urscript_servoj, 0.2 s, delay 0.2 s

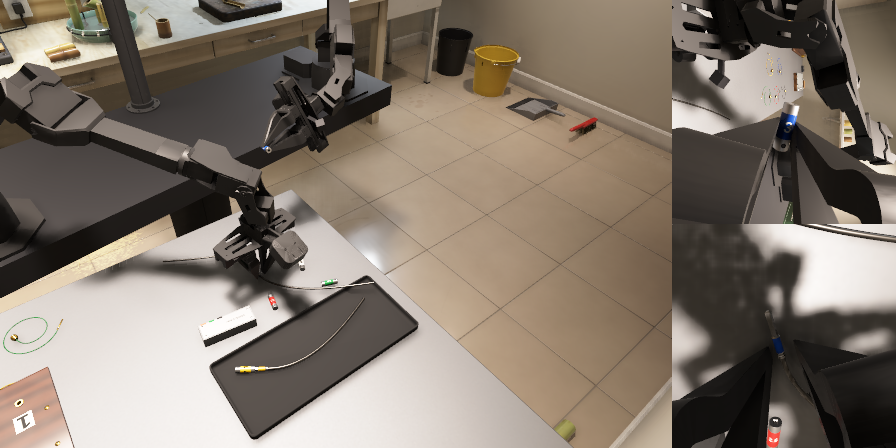R joints 38 48 61 0 71 37, 489 -132 12, 0 -1 -100, -3 100 -1, 17. L joints 42 27 90 96 43 136, 408 -31 206, 5 -96 -27, -33 -27 90, 9. Camera 1002 -445 659, -53 52 -67, 70 72 1
servoj([0.6677, 0.8456, 1.0601, -0.0035, 1.2420, 0.6377]) # right
rq_move(190) # right
servoj([0.7321, 0.4748, 1.5776, 1.6783, 0.7585, 2.3731]) # left
rq_move(221) # left

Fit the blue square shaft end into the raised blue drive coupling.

servoj([0.6699, 0.8458, 1.0596, -0.0017, 1.2394, 0.6377]) # right
rq_move(255) # right
rq_move(238) # left
